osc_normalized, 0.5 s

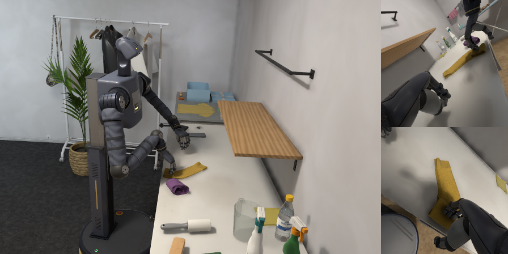R 300 -55 138, -26 -5 -96, 95 17 -27, 59, tips 15 10 124, 21 84 126, 4 84 125, -13 84 121, -27 86 109. L 350 240 156, 26 -29 -92, -63 68 -39, 0, tips 10 -43 121, 21 -48 125, 4 -52 126, -13 -51 122, -27 -53 109. Base. Camera 683 -1699 1042, -14 93 -35, 98 17 6

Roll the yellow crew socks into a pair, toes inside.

[-0.169, -0.034, -0.002, -0.001, -0.034, 0.000, -0.26, 0.000, 0.000, 0.000, 0.000, 0.000, 0.000, 0.000, 0.000, 0.000, 0.000, 0.000, 0.000, -0.001, 0.006, 0.000, 0.000, 0.000, 0.000, 0.000, 0.000, 0.000, 1.00, 0.000, 0.000, 0.000, 0.000, 0.000, 0.000, 0.000, 0.000, 0.000, 0.000, 0.000, 0.000, 0.000, 0.000, 0.000, 0.000, 0.000, 0.000]
